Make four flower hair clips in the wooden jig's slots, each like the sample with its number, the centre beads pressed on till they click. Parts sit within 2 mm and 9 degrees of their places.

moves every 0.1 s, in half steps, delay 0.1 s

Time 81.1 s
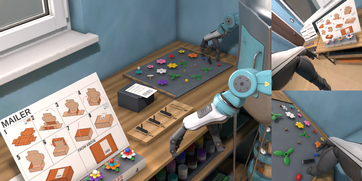C529 R583731743500600500425500566043t515507625i515586625m507544574e648659679 L534672471500600499600500502096t515512623i521394624m504394625e625610444

R500500500500532500500
R500500500500534500500
R500500500500536500500
R500500500500536500500
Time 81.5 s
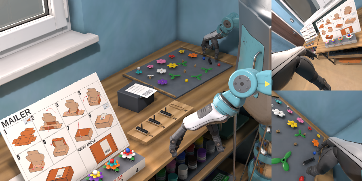C529 R583731743500600500442500581043t515508625i515586625m507544574e646667672 L534672471500600499600500502096t515512623i521394624m504394625e625610444

R500500500500534500500
R500500500501534498500
R499500502501534498500
R498500499500534500500
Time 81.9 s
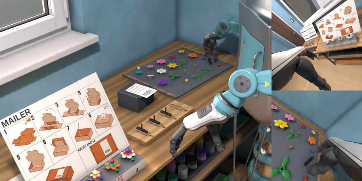C529 R583731743500600500464500593043t515508625i515586625m507544574e640674667 L534672471500600499600500502096t515512623i521394624m504394625e625610444

R500500500500534500500
R500500500500534500500
R500500500501532498500
R500500500501526498500
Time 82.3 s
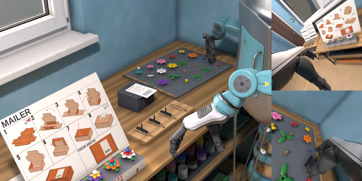C529 R583731743499600500491500600043t515508625i515586625m507544574e634680664 L534672471500600499600500502096t515512623i521394624m504394625e625610444

R500500500500520500500
hold
hold
hold
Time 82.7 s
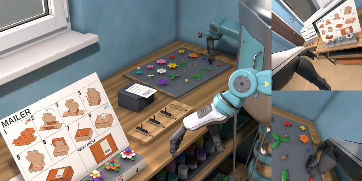C529 R583731743499600500500500600043t515508625i515586625m507544574e631682663 L534672471500600499600500502096t515512623i521394624m504394625e625610444

R500512500498496499500
R502522501500492500500
R502528501500490500500
R501528498500492500500
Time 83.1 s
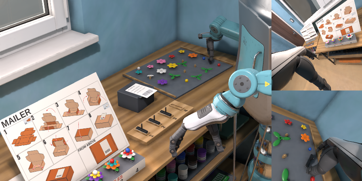C529 R583735743500600500496500600043t515508625i515586625m507544574e632681663 L534672471500600500600500502096t515512623i521394624m504394625e625610444

R500526500500494500500
R500524500
R499514502
hold
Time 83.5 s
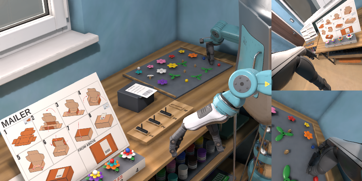C529 R583739743500600500493500600043t515508625i515586625m507544574e631682663 L534672471500600499600500502096t515512623i521394624m504394625e625610444

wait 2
Rt500502500i500495500
hold
Rt500503500i500495500
Ri500495500
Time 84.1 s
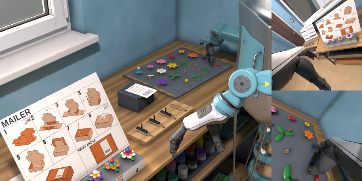C529 R583739744500600500493500600039t515509625i515582625m507544574e631682663 L534672471500600499600500502096t515512623i521394624m504394625e625610444

Ri500495500
Rt500503500i500495500
Ri500495500
Rt500503500i500495500
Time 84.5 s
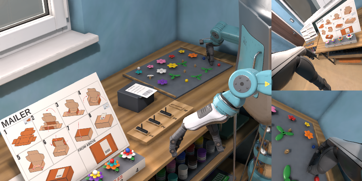C529 R583739744500600500493500600034t515511625i515576626m507544574e631682663 L534672471500600499600500502096t515512623i521394624m504394625e625610444

Rt500502500i500497500
Rt501505499i501495499m500500497
hold
Rt500507499i500493499m500500497
Rm500500497
Rm500500497
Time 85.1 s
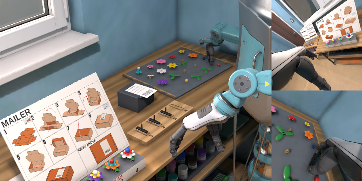C529 R583739743500600500493500600033t515512624i515575625m507544570e631682663 L534672471500600499600500502096t515512623i521394624m504394625e625610444

Rm500500497
R500498500
R499482497m500500497
R495468489
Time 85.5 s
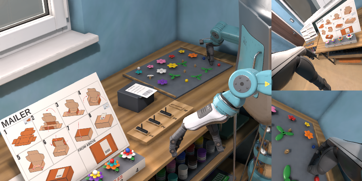C529 R583739743500600500493500600033t515512624i515575625m507544567e631682663 L534672471500600499600500502096t515512623i521394624m504394625e625610444

R482468459500496500500
R468476429500492500500
R458484408500484500500e520504456
R454490403500478500500e535488475
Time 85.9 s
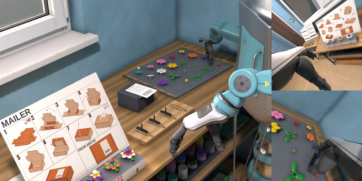C529 R578733733499600500489500599033t515512624i515575625m507544565e634683656 L534672471500600499600500502096t515512623i521394624m504394625e625610444

R454494400500476500500e546472499
R455494398498474499500e546464518
R455494398498474499500e538464530
R453494397498474499500e526466541
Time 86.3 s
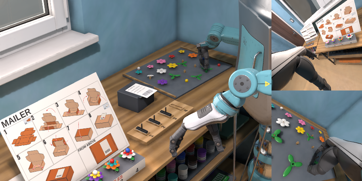C529 R569731712500600501472499596032t515512624i515575625m507544565e643676658 L534672471500600499600500502096t515512623i521394624m504394625e625610444

R453494397499474502500e512472544
R455494398497476501500e498492525
R455494398497476501500e486506514
R452494399498474499500e478516505
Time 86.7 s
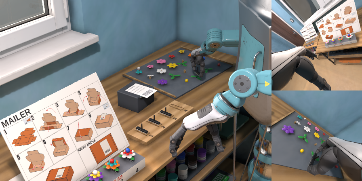C529 R558729687500600500453500588032t515512624i515575625m507544565e643674663 L534672471500600500600500502096t515512623i521394624m504394625e625610444

R454494400500474500500e472522498
R454494400500474500500e465524498
R455494398498474499500e459528492
R454492400498474499500e456532483
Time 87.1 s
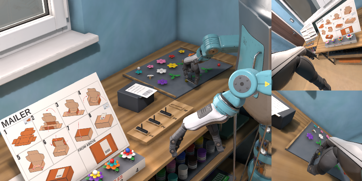C529 R549728669500600501439499579032t515512624i515575625m507544565e636679662 L534672471500600499600500502096t515512623i521394624m504394625e625610444

R454494400497476501500e453536474
R454496400499476502500e447534475
R458504405500480500500e440528489
R461514417500486500500e443524489
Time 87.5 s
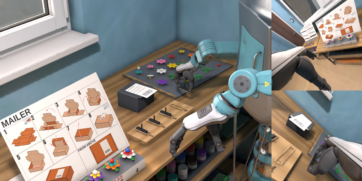C529 R540727647500600501426499568032t515512624i515575625m507544565e625686658 L534672471500600499600500502096t515512623i521394624m504394625e625610444

R475526447
R490532475
R498522492
hold
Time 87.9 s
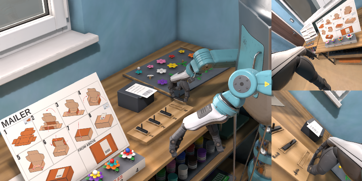C529 R535733638500600501424499564032t515512624i515575625m507544565e620689655 L534672471500600500600500502096t515512623i521394624m504394625e625610444

hold
R500500500498498499500
Rt499506500i502493499
R500500500500500500500
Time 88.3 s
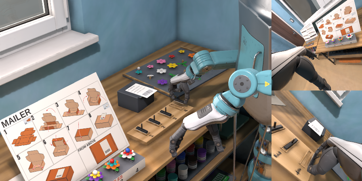C529 R535733638500600500423500564032t515512624i515575625m507544565e620689655 L534672471500600500600500502096t515512623i521394624m504394625e625610444

R498500499
R496500495
R494500491
R492500490e486504503
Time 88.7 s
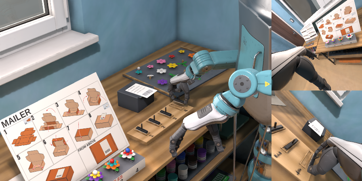C529 R535733637500600500423500564033t514511624i516574625m507544565e619689654 L534672471500600499600500502096t515512623i521394624m504394625e625610444

R491502492e483502511
R493502493e484502513
R494502491t501507499i500494499e486502510
R494504491
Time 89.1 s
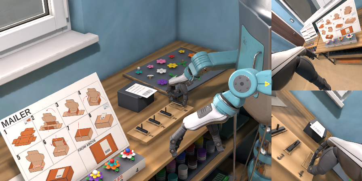C529 R533733635500600500423500564033t514511624i516574625m507544565e616690656 L534672471500600499600500502096t515512623i521394624m504394625e625610444

R494506494500498500500
R498508496
R498508499
R500508500
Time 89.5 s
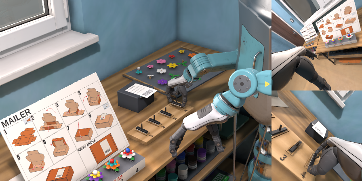C529 R532734634500600500423500563033t514512624i515574625m507544565e615690656 L534672471500600499600500502096t515512623i521394624m504394625e625610444

R500508500
R500506500
R500504500t502507500
hold
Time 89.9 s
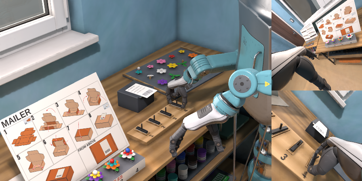C529 R532736634500600500423500563032t514512624i515575625m507544565e615690656 L534672471500600499600500502096t515512623i521394624m504394625e625610444

R500500500
hold
hold
hold
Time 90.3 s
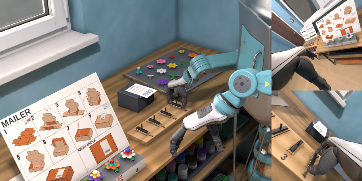C529 R532736634500600500423500563032t515512624i515575625m507544565e615690656 L534672471500600500600500502096t515512623i521394624m504394625e625610444

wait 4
R501500498
hold
hold
R500502500
hold
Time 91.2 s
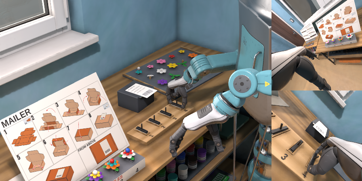C529 R533736634500600500423500563032t515512624i515575625m507544565e615690656 L534672471500600499600500502096t515512623i521394624m504394625e625610444

R500502500
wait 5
R499502502
hold
hold
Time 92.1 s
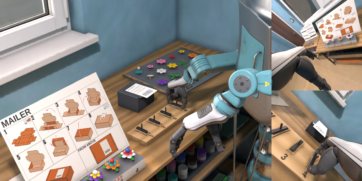C529 R532736634500600500423500563032t515512624i515575625m507544565e615690656 L534672471500600500600500502096t515512623i521394624m504394625e625610444

hold
R497504501
hold
R500502500
hold
